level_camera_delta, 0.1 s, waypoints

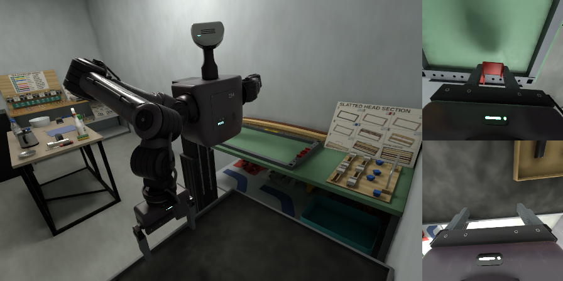R -129 399 354, 0 100 0, -73 0 -69, 110. L 43 548 1545, 0 100 0, -73 -1 -69, 46. Base. Camera 1441, -4 40 91, 100 9 0

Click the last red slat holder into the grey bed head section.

R499500500500500500500 L447503530500498499490 B500500500
